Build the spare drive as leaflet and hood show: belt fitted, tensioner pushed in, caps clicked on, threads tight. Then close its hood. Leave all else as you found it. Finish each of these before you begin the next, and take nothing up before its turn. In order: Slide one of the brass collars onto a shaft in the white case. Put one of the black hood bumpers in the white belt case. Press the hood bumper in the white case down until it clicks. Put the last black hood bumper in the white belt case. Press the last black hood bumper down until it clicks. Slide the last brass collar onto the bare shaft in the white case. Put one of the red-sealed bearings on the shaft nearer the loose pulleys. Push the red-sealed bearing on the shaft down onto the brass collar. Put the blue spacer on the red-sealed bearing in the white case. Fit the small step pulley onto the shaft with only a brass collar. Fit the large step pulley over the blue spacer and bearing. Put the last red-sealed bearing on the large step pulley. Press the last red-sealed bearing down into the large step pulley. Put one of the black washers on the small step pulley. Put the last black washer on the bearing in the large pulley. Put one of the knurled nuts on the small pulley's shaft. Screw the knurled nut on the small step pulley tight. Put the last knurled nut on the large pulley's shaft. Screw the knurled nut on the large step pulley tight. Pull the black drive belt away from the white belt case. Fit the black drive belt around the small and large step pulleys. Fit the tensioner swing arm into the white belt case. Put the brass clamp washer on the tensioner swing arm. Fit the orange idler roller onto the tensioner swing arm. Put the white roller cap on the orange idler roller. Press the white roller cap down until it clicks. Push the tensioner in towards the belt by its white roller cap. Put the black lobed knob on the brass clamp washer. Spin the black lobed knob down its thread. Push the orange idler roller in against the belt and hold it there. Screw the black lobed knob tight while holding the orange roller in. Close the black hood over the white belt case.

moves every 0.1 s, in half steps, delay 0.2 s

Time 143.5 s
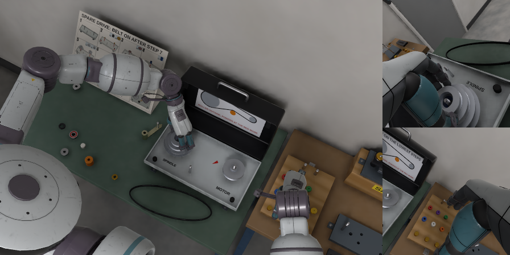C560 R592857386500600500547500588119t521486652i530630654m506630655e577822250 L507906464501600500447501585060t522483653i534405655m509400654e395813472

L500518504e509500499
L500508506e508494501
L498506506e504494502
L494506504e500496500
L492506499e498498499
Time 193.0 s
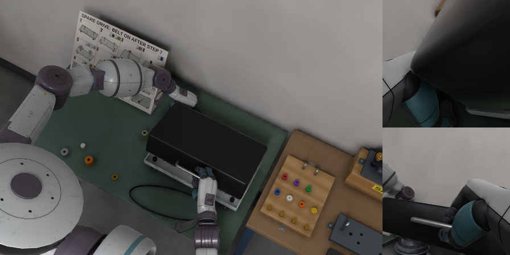C560 R524893420478557579533428561000t521543653i524573655m509554593e525884247 L514935507501599490400500497010t524464633i526422635m509446587e401830466

L498498499m500500496
L491470501500498500500
L478438502500496500500m500499497e456446523
L454414507499494497500e428426528
L428420507499492497500e410428523
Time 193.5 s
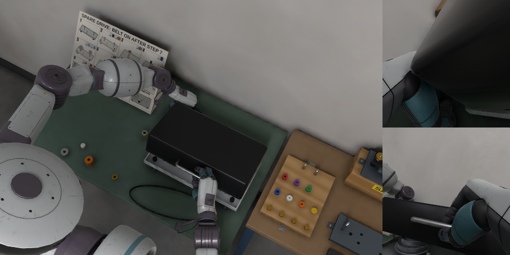C560 R524894420478557579533428561000t522543654i524573655m509554593e525884247 L513934507500599490400500497010t525464633i526422635m509446581e399829467

L409432506499490497500m500499499e395434517
L404436508498490499500e394440510
Rt501502499 L397448507496490498500e394450504
R501498503 L398452505496492498500e393454497
R504480510497500503500 L394452506498490499500e394456489
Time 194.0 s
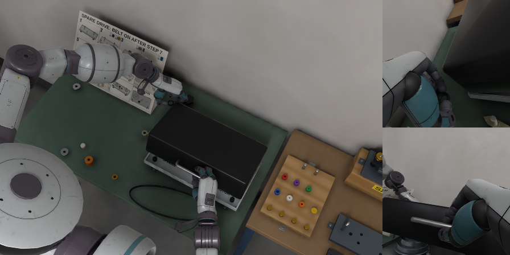C560 R524893420478557579533428561000t522543654i524573655m509554593e525884247 L496915509503599490401502490011t525464633i526423635m509445579e377811473

R509464519491500505500 L393456501498490499500e397460483
R517444533486500507500t500503499 L390462500498490499500e397462477
R522436541481500509500 L389472495497490501500
R531424556478500511500 L388476493497488501500
R535420567476500512500 L390478489500488500500
